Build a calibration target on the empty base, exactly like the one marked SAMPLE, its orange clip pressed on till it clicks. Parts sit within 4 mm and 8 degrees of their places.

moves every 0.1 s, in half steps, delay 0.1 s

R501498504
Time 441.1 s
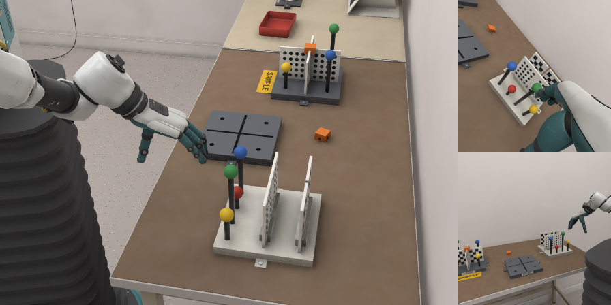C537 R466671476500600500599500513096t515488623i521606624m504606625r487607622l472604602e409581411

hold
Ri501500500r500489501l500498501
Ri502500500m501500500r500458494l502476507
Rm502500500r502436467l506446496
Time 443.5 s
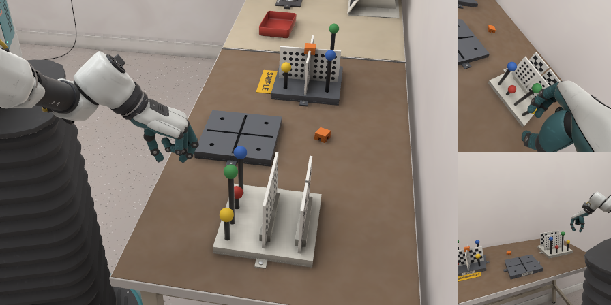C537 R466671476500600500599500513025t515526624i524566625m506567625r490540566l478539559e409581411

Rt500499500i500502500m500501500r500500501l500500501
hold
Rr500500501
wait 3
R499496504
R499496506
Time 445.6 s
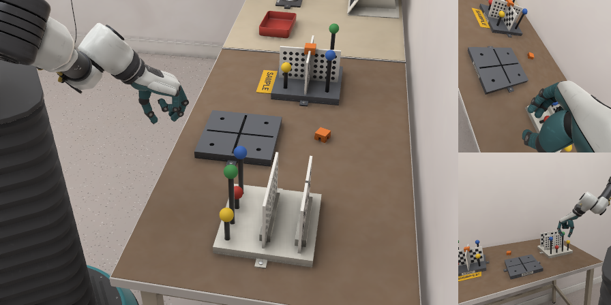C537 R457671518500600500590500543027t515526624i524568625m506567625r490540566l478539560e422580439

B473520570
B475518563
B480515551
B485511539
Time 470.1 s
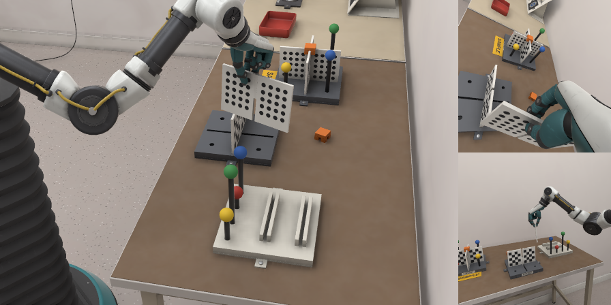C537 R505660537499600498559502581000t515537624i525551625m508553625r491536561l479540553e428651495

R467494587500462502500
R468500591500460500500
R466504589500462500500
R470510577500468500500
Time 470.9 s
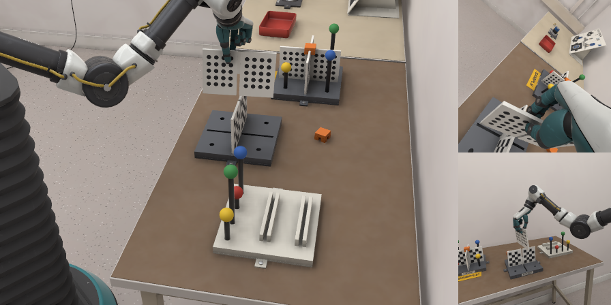C537 R495664565499600497522503598000t515537624i525551625m508553625r491536561l479540553e427651517

R496508501
R496502501
hold
hold
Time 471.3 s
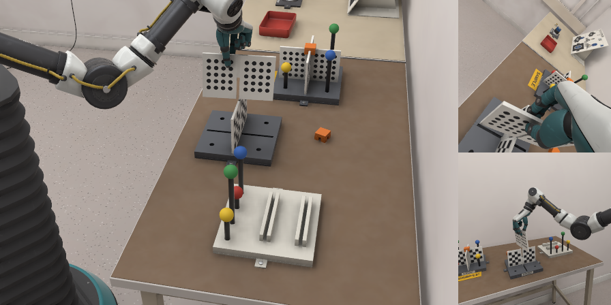C537 R495666565499600497522503597000t515537624i525551625m508553625r491536561l479540553e427652517

hold
R496496499502504498500
R496496499503508495500
R496496499507514493500
R496494499509518493500
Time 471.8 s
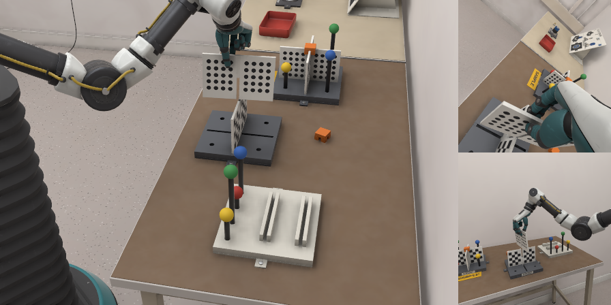C537 R495666565500600499525501597000t515537624i525551625m508553625r491536561l479540553e426654515

R495496497509516493500
R496496499505512495500
hold
hold
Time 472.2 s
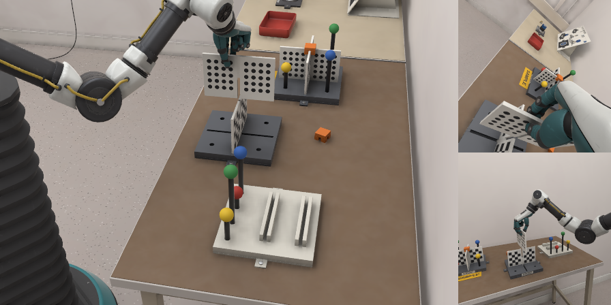C537 R495666564504600503535495594000t515537624i525551625m508553625r491536561l479540553e424658512

hold
hold
hold
R496498499
R498502500
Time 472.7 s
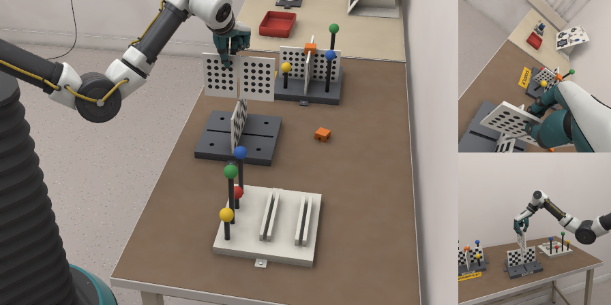C537 R495666565504600503535495594000t515537624i525551625m508553625r491536561l479540553e423658512

R498504500
R498502500
R496502501
R496502501
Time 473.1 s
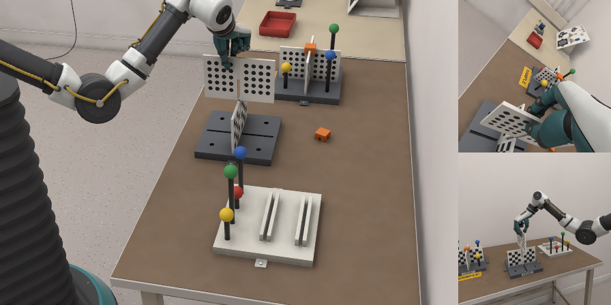C537 R495668565504600503535495594000t515537624i525551625m508553625r491536561l479540553e423658512

R496504501502500498500
R496504499
R495506497504500497500
R495506497
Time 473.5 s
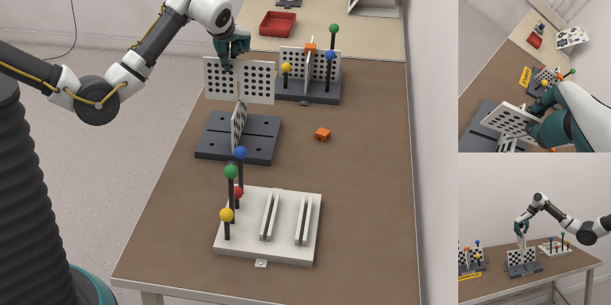C537 R495669564505600505535494594000t515537624i525551625m508553625r491536561l479540553e422659511

R495508497504500499500
R496508499
R496508501
R496508501
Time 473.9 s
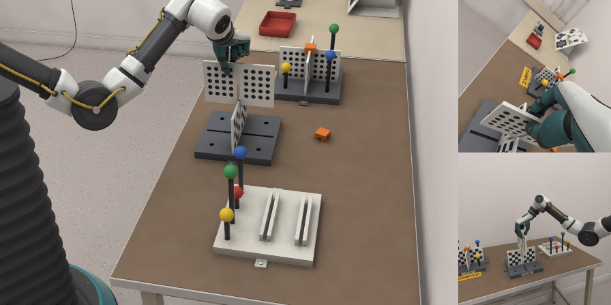C537 R495672564505600506535492593000t515537624i525551625m508553625r491536561l479540553e421661509

R496506501
R498508500
R498506500
R496508501
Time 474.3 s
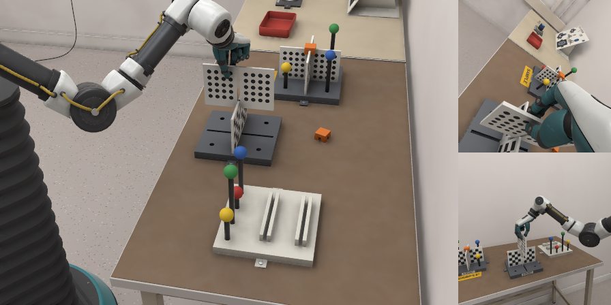C537 R495674564505600506535492593000t515537624i525551625m508553625r491536561l479540553e421662509

R496506501
R496508503
R498508502
R498508500
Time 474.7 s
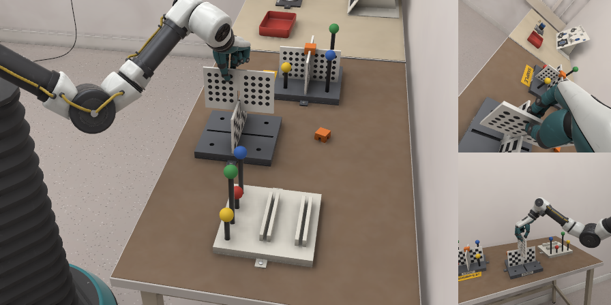C537 R495676564505600506535492593000t515537624i525551625m508553625r491536561l479540553e420662509

R498506500
R496506501
R496506501
R496508501
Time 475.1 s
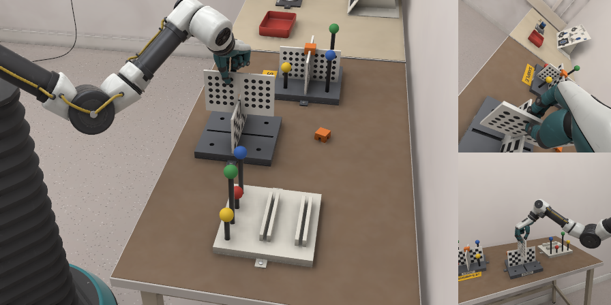C537 R495679564505600506535492593000t515537624i525551625m508553625r491536561l479540553e420663508

R496508501
R496508501
R498506500
R498506500
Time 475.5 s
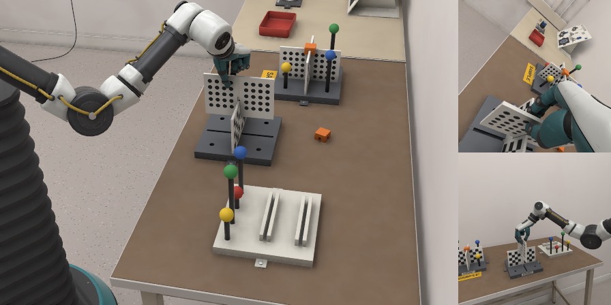C537 R495681564505600506535492593000t515537624i525551625m508553625r491536561l479540553e419664508

R496504501
R496502501
hold
hold
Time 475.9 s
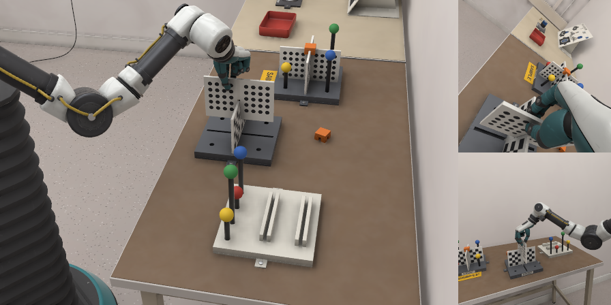C537 R495682564505600506535492593000t515537624i525551625m508553625r491536561l479540553e419664508

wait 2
R496496503
R496498503
R496500503
R498500500
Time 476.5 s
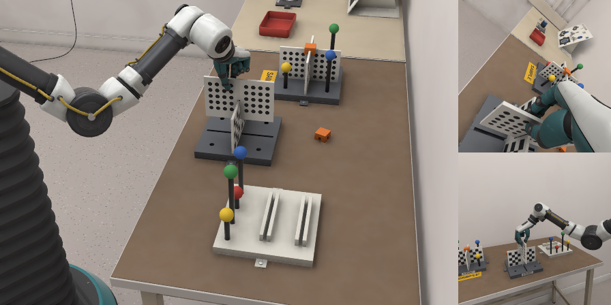C537 R495683565505600506535492593000t515537624i525551625m508553625r491536561l479540553e418664508

R498500500
R498500500
R496502501
R496504501
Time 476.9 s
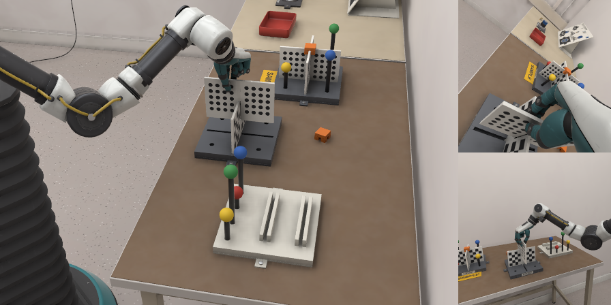C537 R495683565505600506535492593000t515537624i525551625m508553625r491536561l479540553e418664508

R496508501
R498512500
R498496500
hold
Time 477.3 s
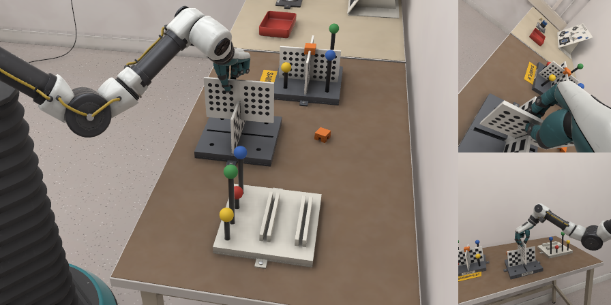C537 R495683565505600506535492593000t515537624i525551625m508553625r491536561l479540553e418664508

hold
hold
hold
hold
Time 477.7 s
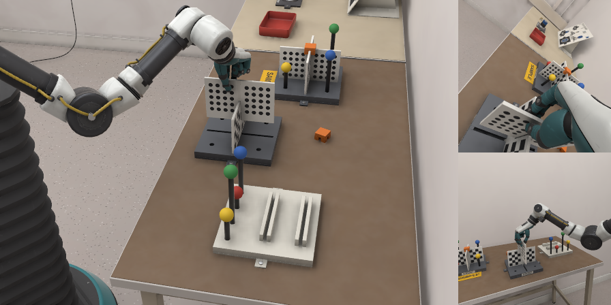C537 R495683565505600506535492593000t515537624i525551625m508553625r491536561l479540553e418664508

R496496499
R498494498
R498492498
hold
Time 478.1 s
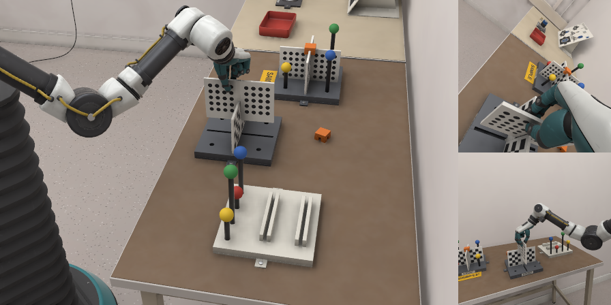C537 R495683564505600506535492593000t515537624i525551625m508553625r491536561l479540553e418664508

R496490501502500500500
R496490499
hold
hold
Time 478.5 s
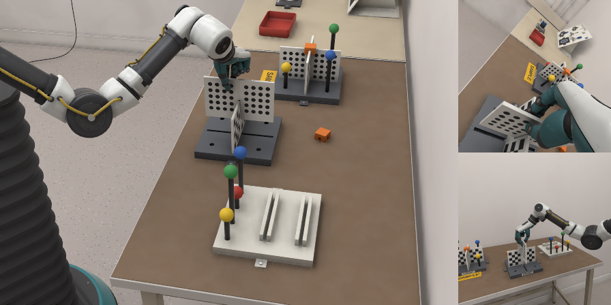C537 R495682564505600507535492593000t515537624i525551625m508553625r491536561l479540553e419664507

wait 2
R498498502
hold
R498498502
R496498501
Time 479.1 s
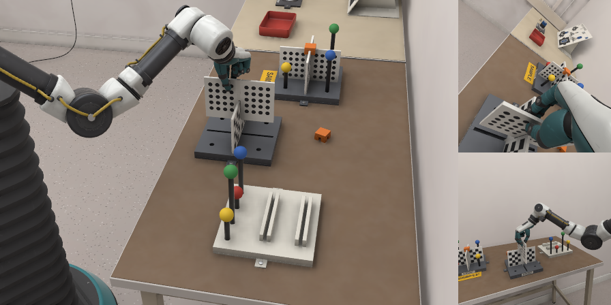C537 R495683564505600507535492593000t515537624i525551625m508553625r491536561l479540553e419664508

R496500501
R496502501
R498502500
R496502501
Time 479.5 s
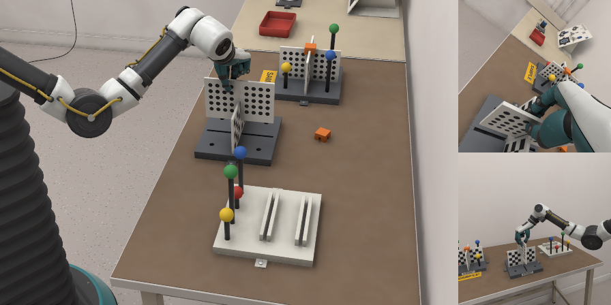C537 R495684564505600507535492593000t515537624i525551625m508553625r491536561l479540553e418664508

R496504501
R496506501500500498500
R496508501
R496508503
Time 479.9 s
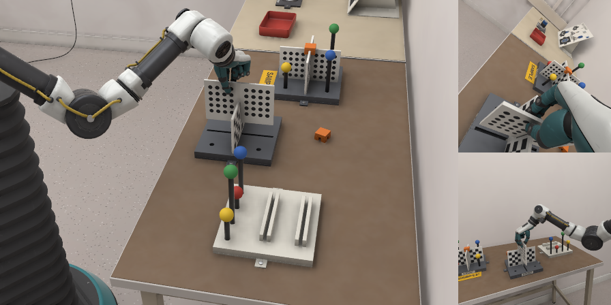C537 R495686564506600507535491593000t515537624i525551625m508553625r491536561l479540553e417665508

R496508503498502498500
R496508503
R496508501498500498500
R496508501
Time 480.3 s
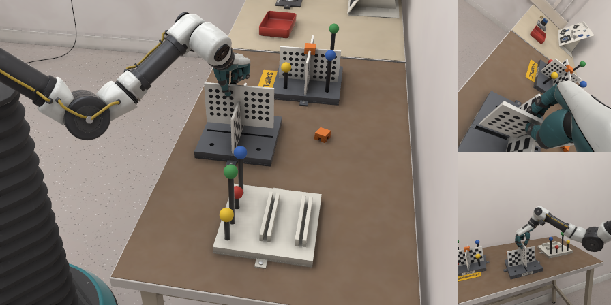C537 R495688565506600506536492593000t515537624i525551625m508553625r491536561l479540553e417666508

R496510501498500498500
R496510501
R494508501
R494506503
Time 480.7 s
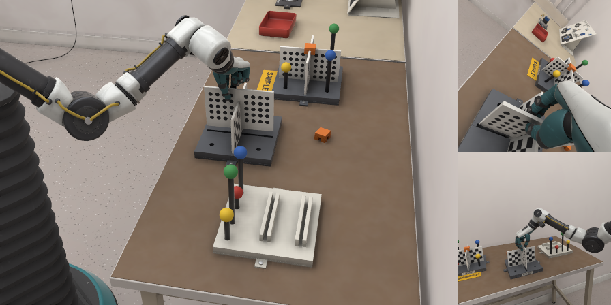C537 R495690565507600505535493593000t515537624i525551625m508553625r491536561l479540553e416667509

R496506503500500498500
R498508500
hold
R496500501
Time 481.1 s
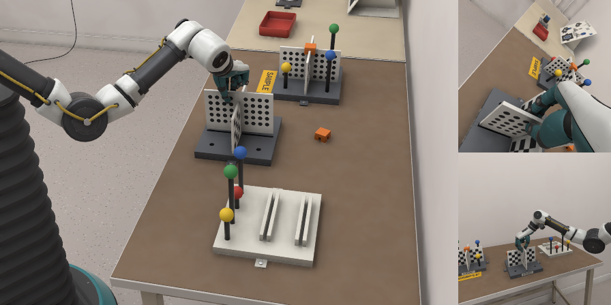C537 R495693565507600505535493593000t515537624i525551625m508553625r491536561l479540553e415668509

hold
hold
hold
hold
R498496498
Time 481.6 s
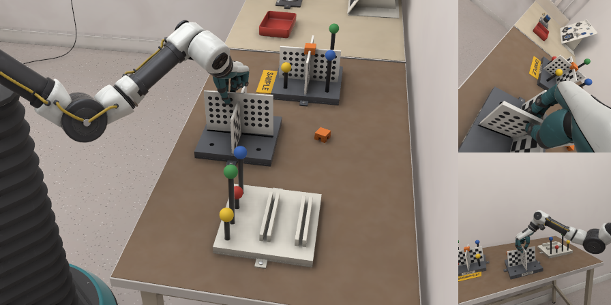C537 R495693565507600505535493593000t515537624i525551625m508553625r491536561l479540553e415668509

hold
R498498498
R496500501
R496502501
R496504501
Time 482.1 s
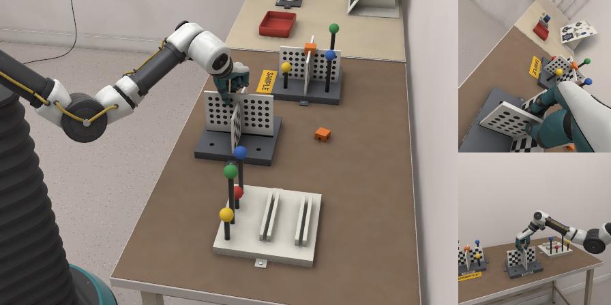C537 R495694565507600505535493593000t514537624i525551625m508553625r491536561l479540553e415668508

R498504500
R498504500
R498504500498500502500
R498506500
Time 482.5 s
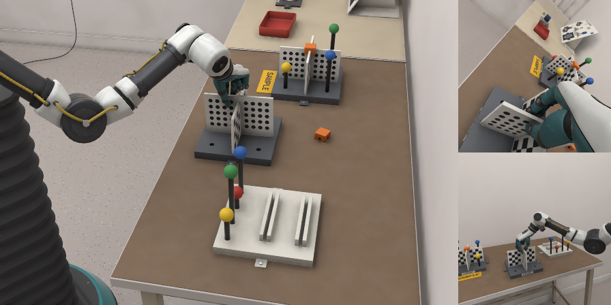C537 R495695565507600505535493593000t514537624i525551625m508553625r491536561l479540553e414668509

R498506500500500502500
R500506500
R500506498500500502500
R500504500
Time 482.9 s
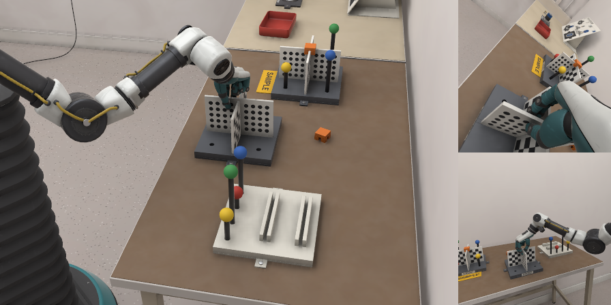C537 R495698564505600505535494593000t514537624i525551625m508553625r491536561l479540553e415668509

R498502500
hold
hold
Rt504526489i495487494m497489494
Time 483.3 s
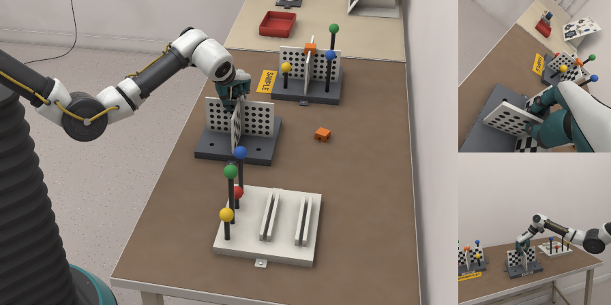C537 R495698564505600505535494593000t514537624i526551625m508554625r491536561l479540553e415668509

Rt501510497i498495498m499496498
Rt500499500i500501500m500501500
R498496500t500497500i500503500m501503500
R498492500t500495500i501507501m501505500
R496484501t500485500i500519500m500516500r500501501l500499502
R496468501t501482500i501522500m499519500l500500503
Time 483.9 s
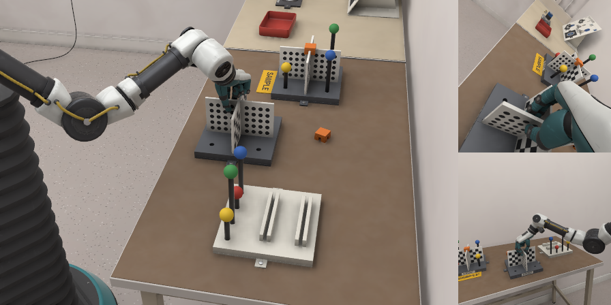C537 R495697564505600504535494593014t514531624i526559626m509560625r491536561l479540553e415667509

R497452496t501488500i498516499r500503503l500499503
R499434480500496500500m498507500
R499426460500494500500i498502500l500500502
R501424433500490500500l500500502
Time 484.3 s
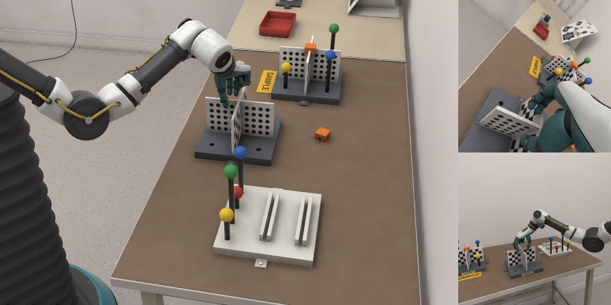C537 R495688562505600504534494594041t515519624i525575625m507575625r491539564l479539556e418665505

R501432415498486502500i499500500r499501501
R501442401498482502500l500500502
R500450395498480502500
R500458393498480502500r500501501
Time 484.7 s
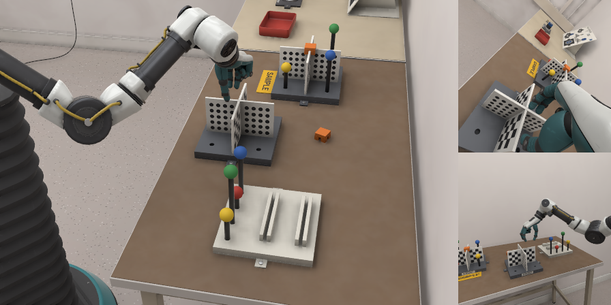C537 R496676543504600504523495597041t515519624i524575625m507575625r490539565l478540558e423657488

R499462391498480502500
R499470389496478503500
R499476387496478503500
R499482387498478502500
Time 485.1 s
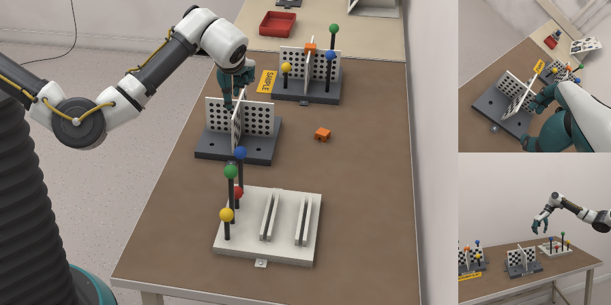C537 R496670524503600503511497599041t515519624i524575625m507575625r490540566l478540559e425646470

R497488387498480502500l500499501
R497494385498480502500
R495500388496480503500
R495508390496482503500
